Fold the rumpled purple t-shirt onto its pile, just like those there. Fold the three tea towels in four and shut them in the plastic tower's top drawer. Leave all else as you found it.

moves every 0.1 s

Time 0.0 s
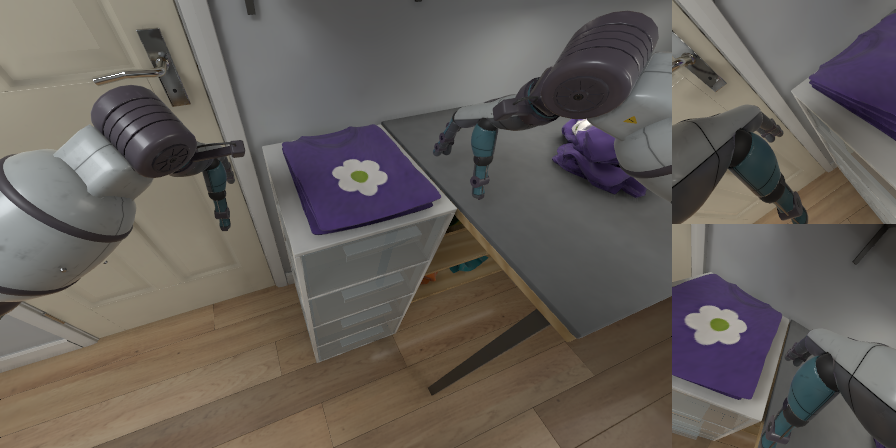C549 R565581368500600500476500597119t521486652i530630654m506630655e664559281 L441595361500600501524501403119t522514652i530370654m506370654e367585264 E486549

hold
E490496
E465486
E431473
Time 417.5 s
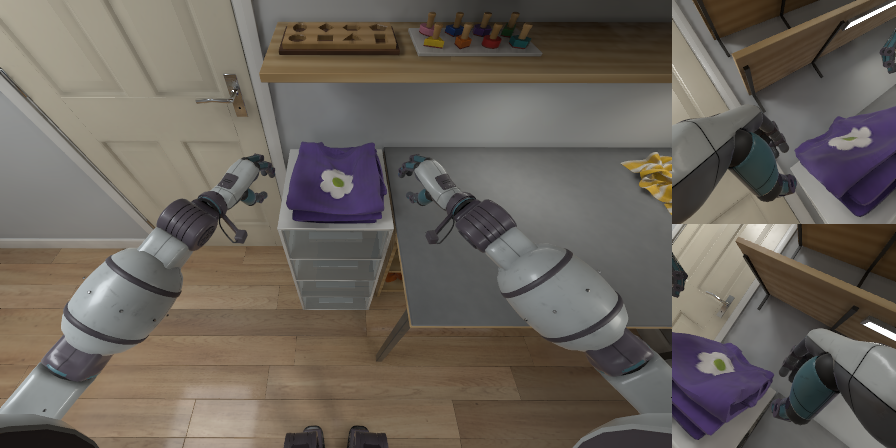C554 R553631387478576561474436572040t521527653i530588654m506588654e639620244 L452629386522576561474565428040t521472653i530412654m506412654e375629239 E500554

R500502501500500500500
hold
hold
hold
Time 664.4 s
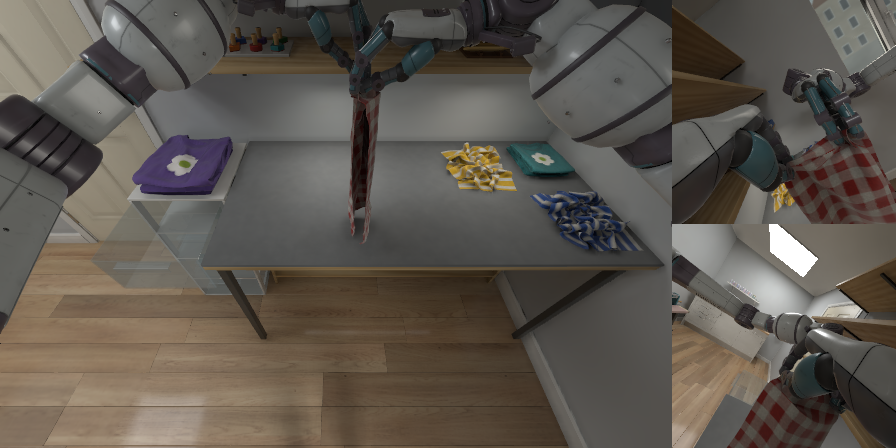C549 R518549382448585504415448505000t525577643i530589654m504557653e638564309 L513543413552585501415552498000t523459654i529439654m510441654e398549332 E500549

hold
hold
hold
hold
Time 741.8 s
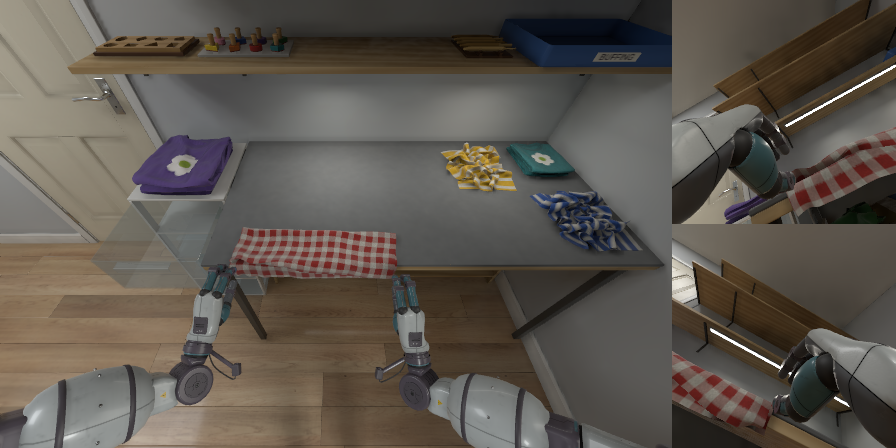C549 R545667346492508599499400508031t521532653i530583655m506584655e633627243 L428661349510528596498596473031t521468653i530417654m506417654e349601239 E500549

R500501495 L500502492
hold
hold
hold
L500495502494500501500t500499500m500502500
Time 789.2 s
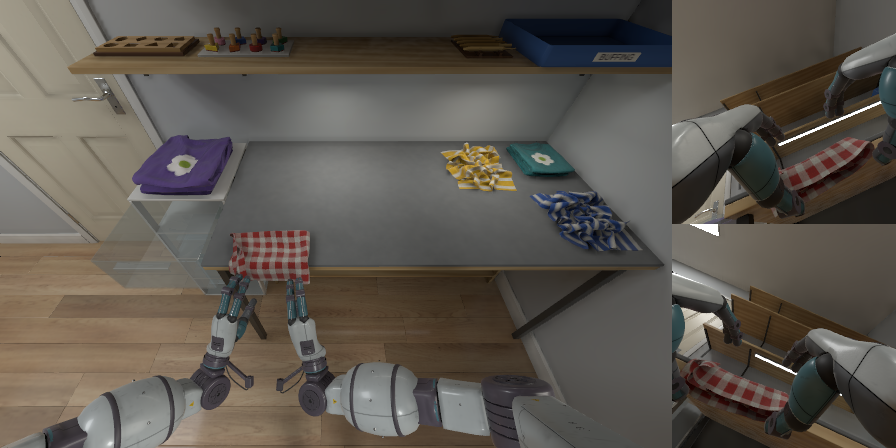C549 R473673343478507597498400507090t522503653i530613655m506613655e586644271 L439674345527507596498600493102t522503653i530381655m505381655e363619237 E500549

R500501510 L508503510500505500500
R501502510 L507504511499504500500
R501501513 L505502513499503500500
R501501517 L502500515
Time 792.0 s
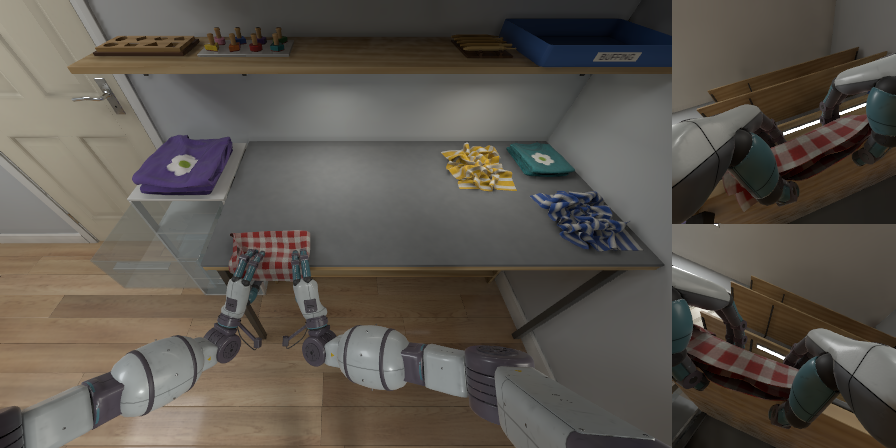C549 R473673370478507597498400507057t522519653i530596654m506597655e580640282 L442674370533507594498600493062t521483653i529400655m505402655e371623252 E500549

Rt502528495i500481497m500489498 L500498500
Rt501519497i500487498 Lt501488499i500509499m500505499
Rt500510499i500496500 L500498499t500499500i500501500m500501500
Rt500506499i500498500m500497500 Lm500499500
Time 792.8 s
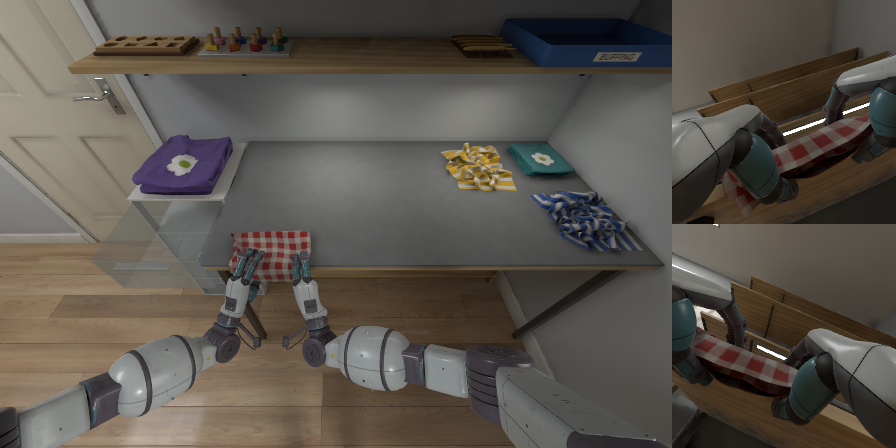C549 R474673369478507597498400507038t522527653i530584654m506586654e580640282 L442672370533507594498600493056t521480653i529404655m505404654e370622251 E500549

R500499496m500499500 L499499494
R500499491t500504499i500501500 L499500489
R500499486 L500500486
R500499484t500504499 L500499486
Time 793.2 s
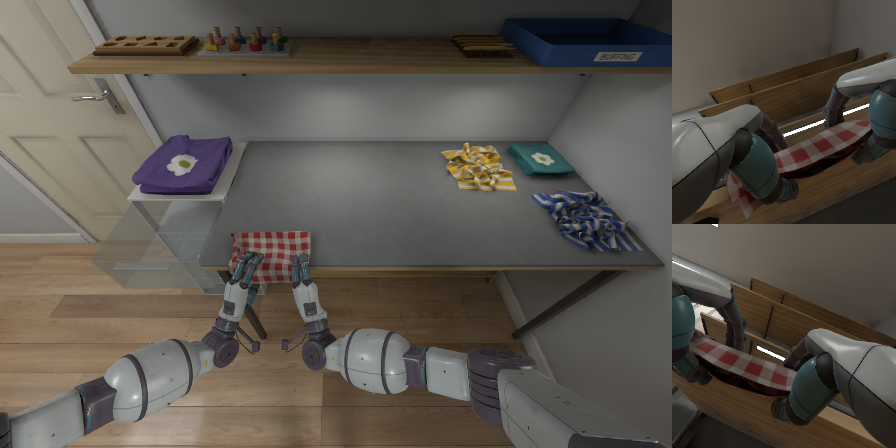C549 R474673366478507597498400507039t521526653i530585654m506585654e581640281 L442672366532507594498600493056t521480653i529404655m505404654e369622249 E500549

R500497488t500504500 L500497489
R500495492 L500495493
R501495495 L500494496
R500495497 L500496497
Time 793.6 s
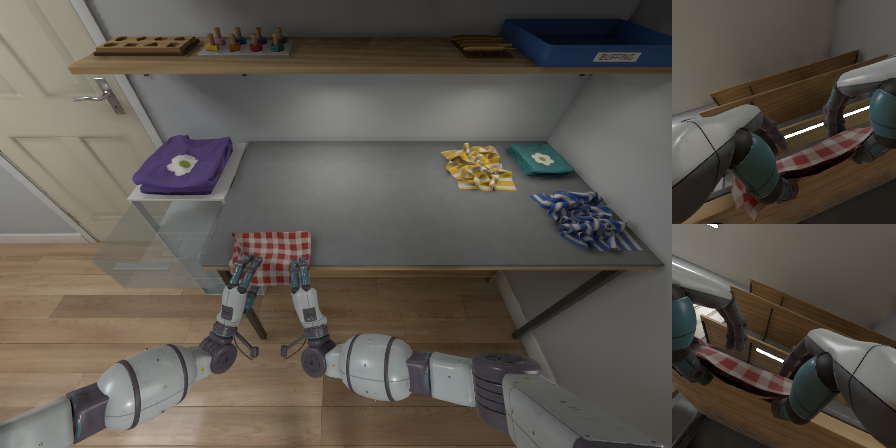C549 R474671362478507597498400507037t522528653i530585654m506585654e583641279 L442670362532507594498600493056t521480653i529404655m505404654e367620247 E500549

R500497499 L500497498
Rt500499500i500503500m500503500
Rt500496499i500506500m500506500
Rt500491499i500509500m500509500
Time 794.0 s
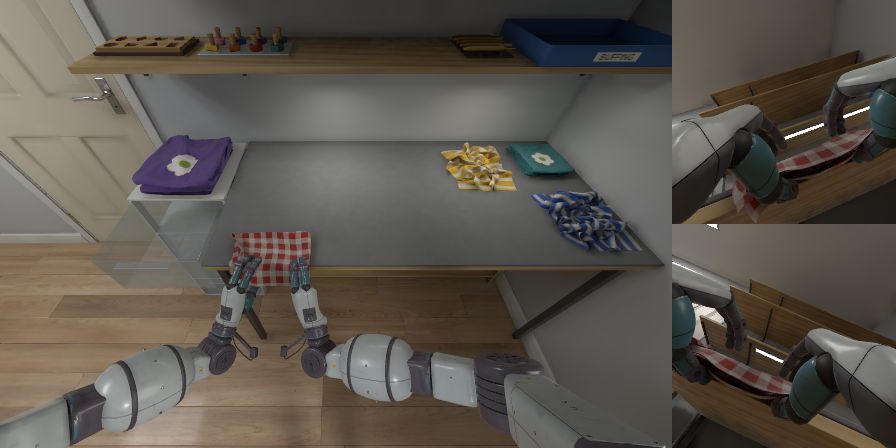C549 R474670362478507597498400507040t521527653i530588654m506588654e584641279 L442669362533507594498600493056t521480653i529404655m505404654e366620247 E500549

Rt500492500i500508500m500508500
hold
hold
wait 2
R501499500t500506500i500497500m500497500 L501499500t500496500i500504500m500503500
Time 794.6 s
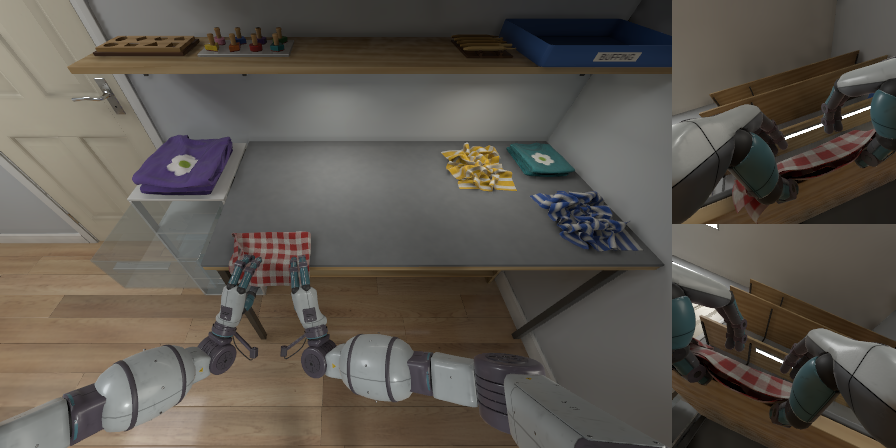C549 R474670362478507597498400507056t521519653i530596654m506596654e584641279 L442670362533507594498600493056t521480653i529404655m505404654e366620247 E500549

Rt500507500i500496500m500496500 L502499500t500493500i500508500m500507500
R501498499t500506500i500496500m500496500 L502499500500499500500t500490500i500510500m500510500
Rt500504500i500496500m500496500 L501499499t500489500i500511500m500511500
R500499499t500504500i500496500m500496500 L500498499t500494500i500511500m500511500
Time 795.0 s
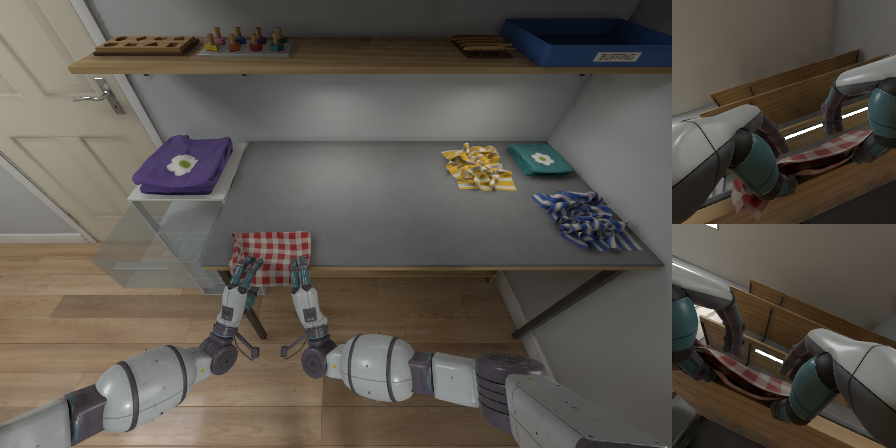C549 R474670362478507597498400507045t522526653i530591654m506591654e584641279 L443669362532507595498600493036t521471653i529415655m505414654e366620246 E500549

R500498499t500499500i500496500m500496500 Lt500504500i500506500m500510500
Ri500496500m500496500 L500499499t500507500i500506500m500505500
R500499500i500496500m500496500 L500499499t500497499i500503499m500500499
R500499499i500496500m500496500 L500498499t501481497i500510497m500502499
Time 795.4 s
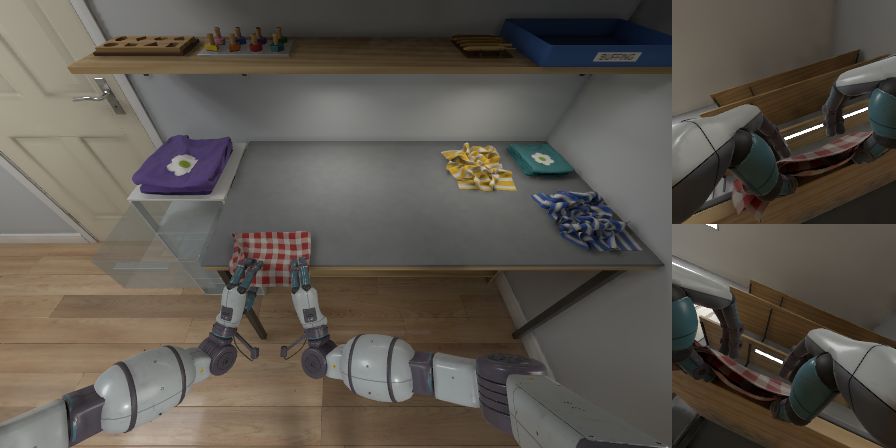C549 R474669361478507597498400507040t521526653i530586654m506586654e585640279 L443669361532507595498600493030t521473653i529423655m506422654e366620246 E500549

R500498499i500496500m500496500 Lt500496500i500501500m500502500
Ri500496500m500496500 L500499499t500499501
R500499500i500496500m500496500 L500499499t500500501
R500499499i500496500m500496500 L500498499
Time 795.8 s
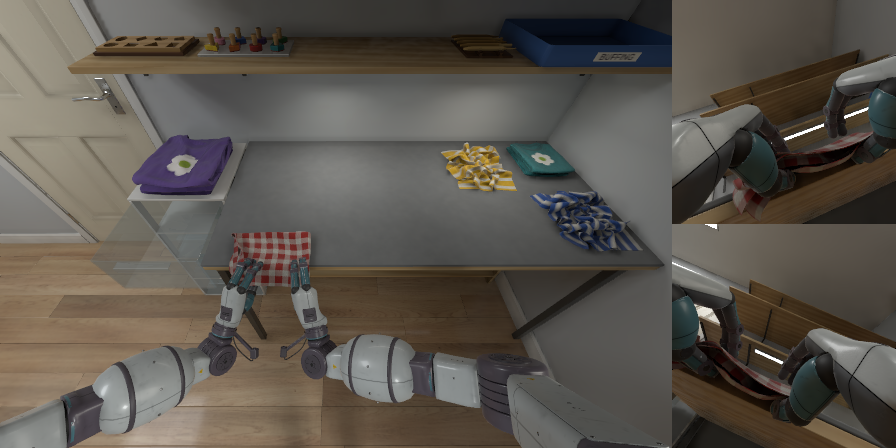C549 R474669361478507597498400507035t521525653i530581654m506581654e585640279 L443668361532507595498600493020t521465653i529425655m506424654e365619246 E500549

R500499499i500496500m500496500 Li500502500
R500499499i500496500m500496500 L500498499t501486496i500511497m500505498
R500498499i500496500m500496500 Lt499499500i500499500m501500500
Ri500496500m500496500 L500498500t499501501m500499501
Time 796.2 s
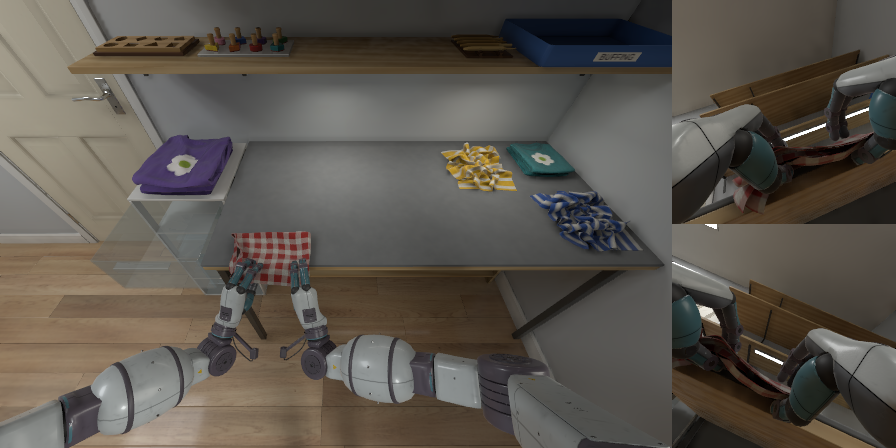C549 R474668361478507597498400507030t521525653i530576654m506576654e585640279 L443667361532507595498600493006t522455651i529431653m506427653e365619246 E500549

Ri500496500m500496500
R500499500i500496500m500496500 L500499500
Ri500495500m500496500
Ri500495500m500496500
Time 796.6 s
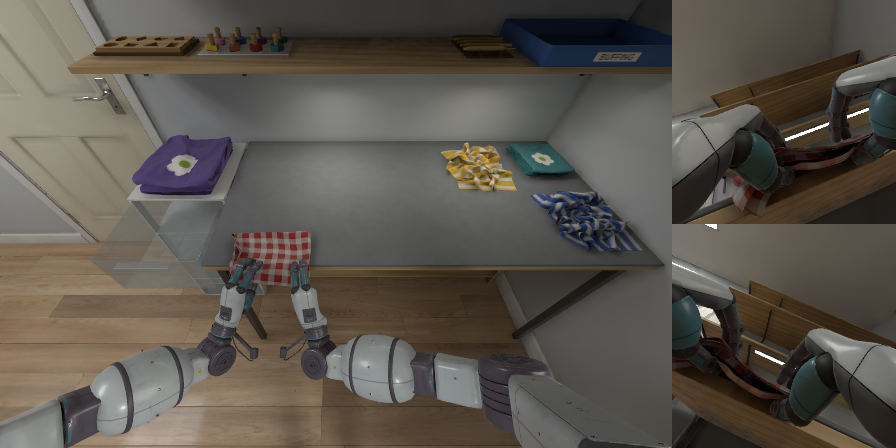C549 R474668361478507597498400507025t521525653i530571655m506571654e586640279 L443667361532507595498600493016t521460653i529424655m506424655e365619246 E500549

Ri500495500m500496500
Ri500495500m500495500
Ri500495500m500495500
Ri500495499m500495500
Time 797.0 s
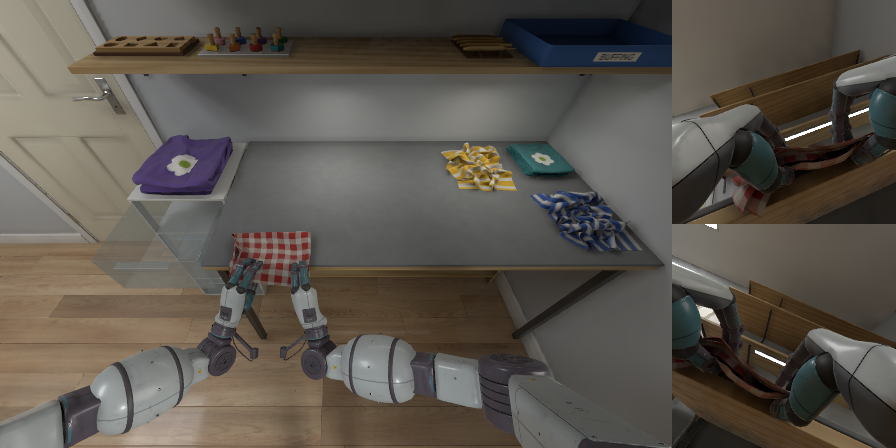C549 R474668361478507597498400507019t521525653i530565655m506565654e586640279 L443667361532507595498600493016t521460653i529424655m506424655e365619246 E500549

Ri500496499m500495500
Rt501519497i500491497m500497498
R501500501t503533492i499483493m501493495 L501500500
Rt504542486i498477488m501489493
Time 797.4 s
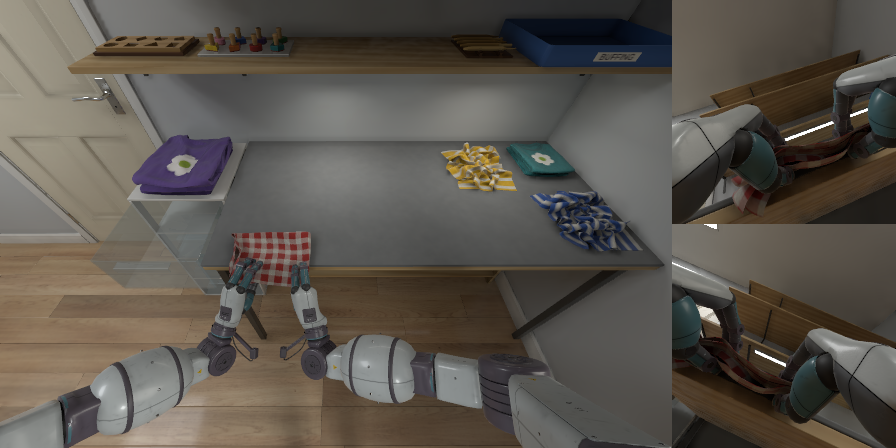C549 R474668361478507597498400507002t522537652i530558653m506560653e586640279 L443667361532507595498600493016t521460653i529424655m506424655e365619246 E500549

Ri498478488m501489495
Rt503534487
Rt503534487m500488495 L500500501
Rt503535486i498477488
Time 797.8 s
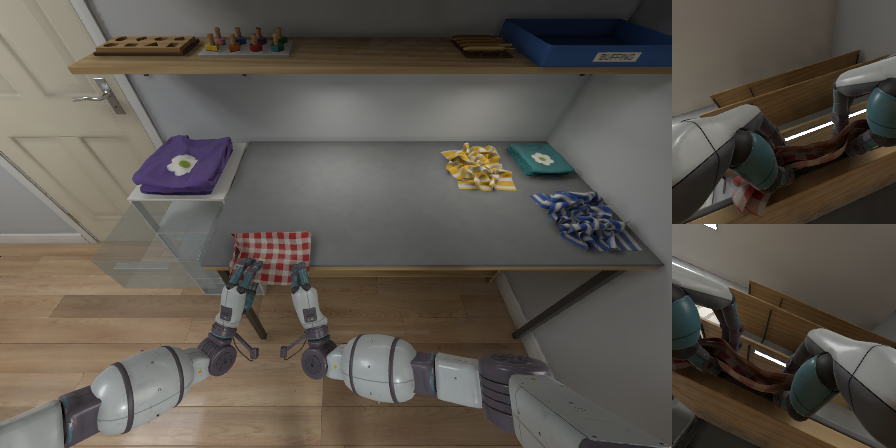C549 R474668361478507597498400507000t522539652i530559654m509559654e586640279 L443667361532507595498600493016t521460653i529424655m506424655e365619246 E500549

L499500500
Rt503536486 L496500500500499500500
L492500500500498500500
L490500500500497500500
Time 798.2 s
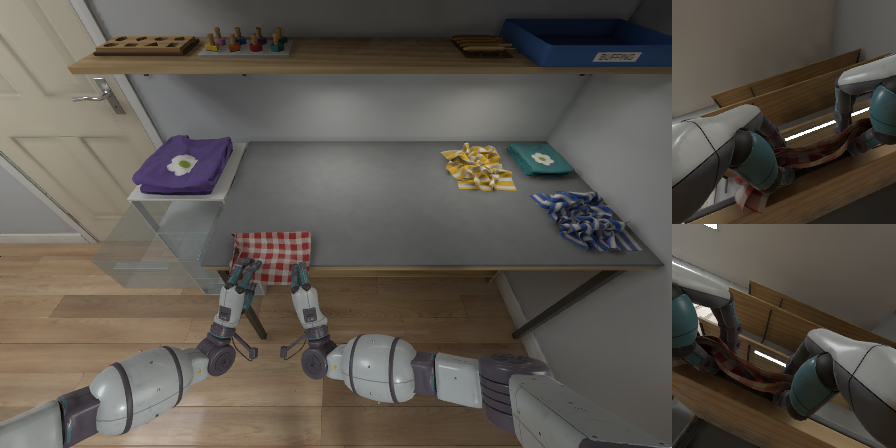C549 R474667361478507597498400506000t522539652i530559654m508559654e586640279 L441667361530507595498600493016t521460653i529424655m506424655e364619245 E500549

L490501500500497500500
L490500501500497500500
L489500501500497500500
L490500500500497500500
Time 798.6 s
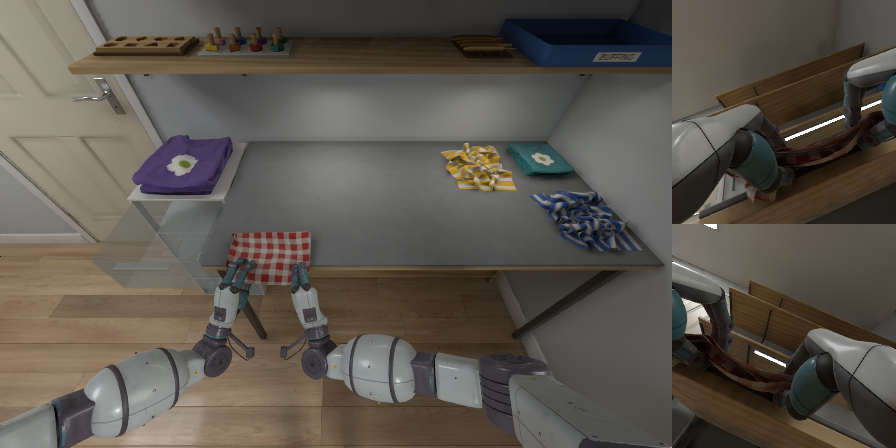C549 R474667361478507597498400506000t522539652i530559654m508559654e586640279 L437667361526507596498600493016t521460653i529424655m506424655e363618244 E500549

L490501499500497500500
L490501500500497500500
L490501500500497500500
L490500500500497500500
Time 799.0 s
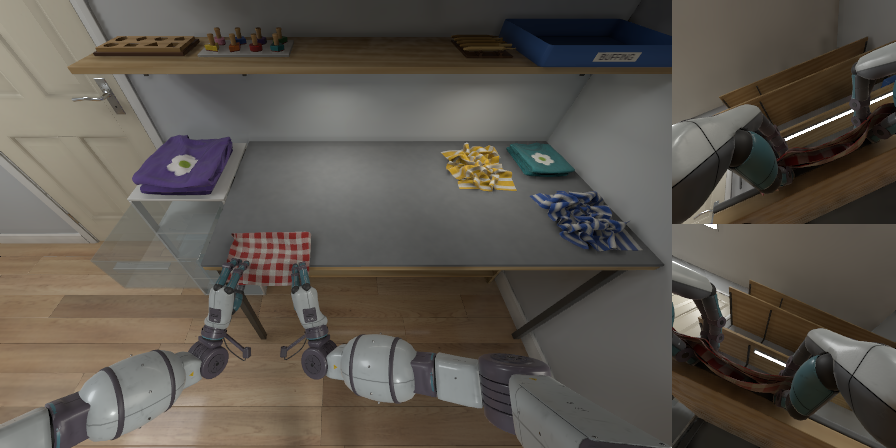C549 R474667361478507597498400506000t522539652i530559654m508559654e586640279 L432667361522507597498600493016t521460653i529424655m506424655e363617243 E500549

L491500500500497500500
L494500501
L498500501500499500500
hold
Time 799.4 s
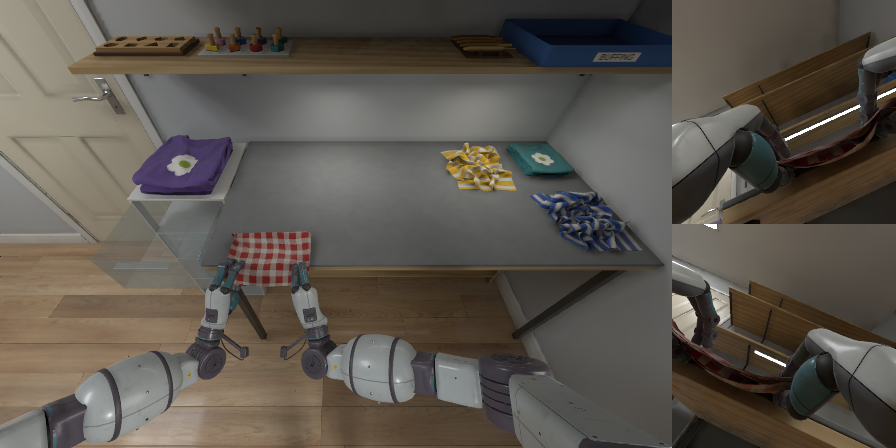C549 R474667361478507597498400506000t522539652i530559654m508559654e586640279 L430667361520507598499600493016t521460653i529424655m506424655e362617242 E500549

hold
hold
Lt500497500i500503500m500503500
Lt500494500i500505500m500506500
Li500506500
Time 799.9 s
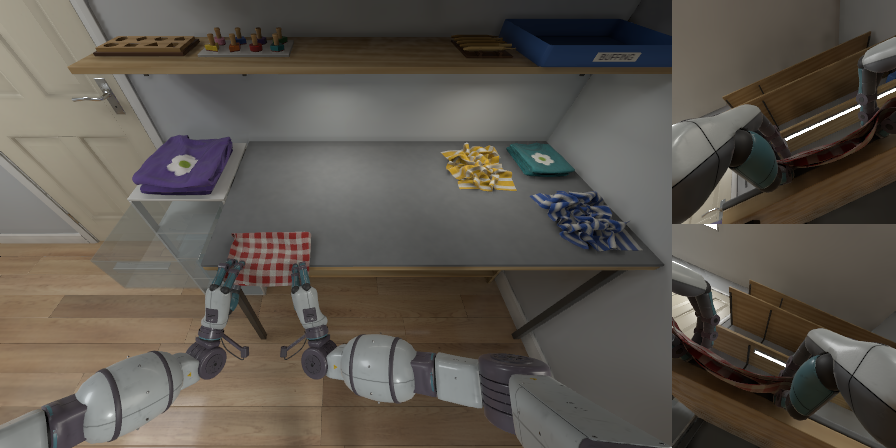C549 R474667361478507597498400506000t522539652i530559654m508559654e586640279 L430667361520507598499600493010t521458653i529427655m506427655e362617242 E500549

Lt500495500i500506500m500506500
Lt500495500i500506500m500506500
Lt500495500i500506500m500506500
Lt500494499i500507499m500507499
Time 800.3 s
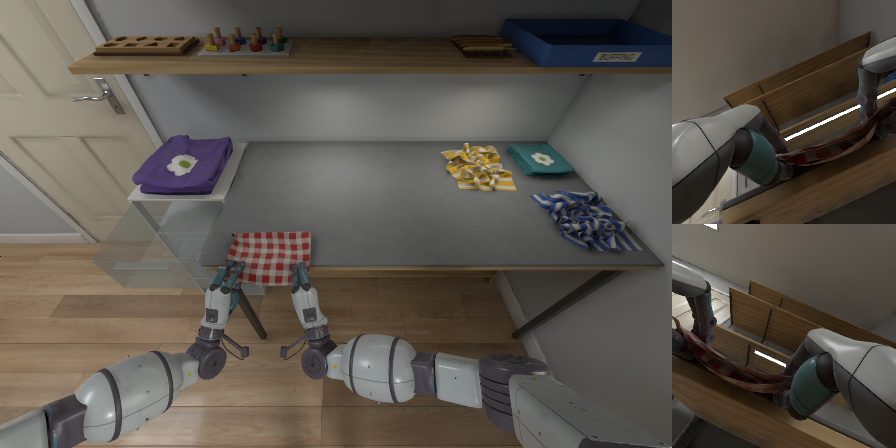C549 R474667361478507597498400506000t522539652i530559654m508559654e586640279 L430667361520507598499600493001t521454654i529432656m505433656e362617242 E500549

Li500505498m500503498
Lt502478492i500515494m501509495
Lt504464485i499524489m502513493
Lt505458480i498529486m502516492
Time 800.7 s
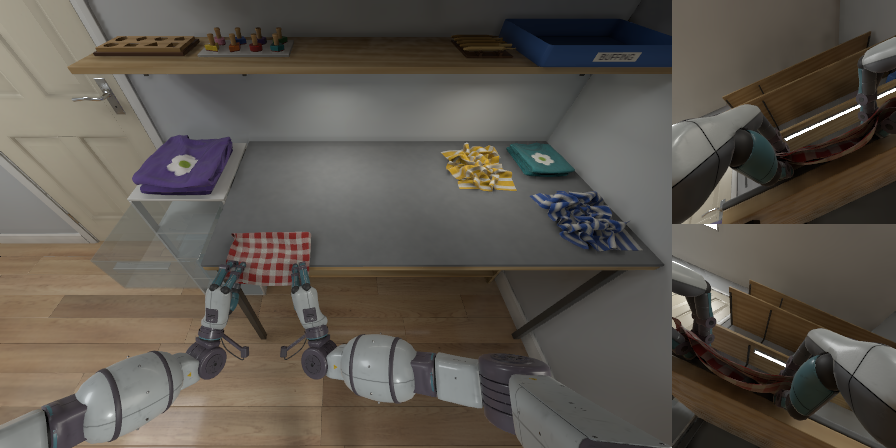C549 R474667361478507597498400506000t522539652i530559654m508559654e586640279 L430667361520507598499600493000t522454654i530433655m506434655e362617242 E500549

hold
hold
hold
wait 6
R500491503494500499500 L500490502495500501500
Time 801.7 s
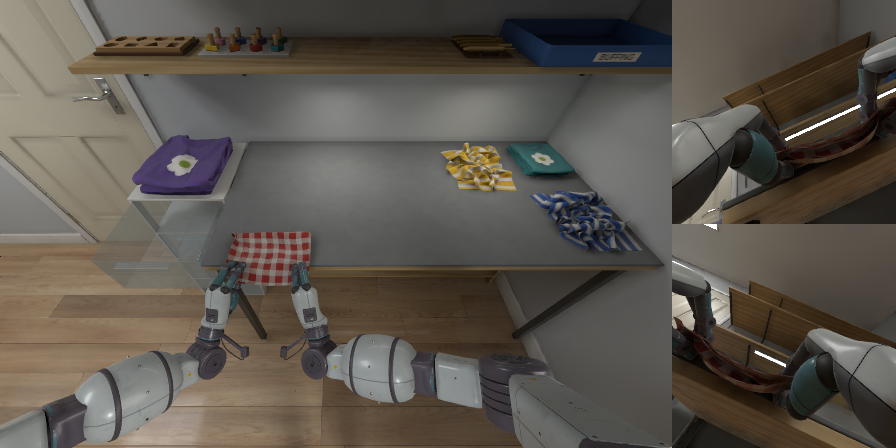C549 R474667361478508597498400507000t522539652i530559654m508559654e586640279 L430667361519508598499600492000t522453654i531434655m508434656e362617242 E500549

R500480505489501498500 L500479505489500502500
R500473505487501498500 L500471506487500503500
R500474504487500498500 L500473505486500503500
R499474504487500497500t503533487i498478489m499491494e517492502 L500474504486500503500
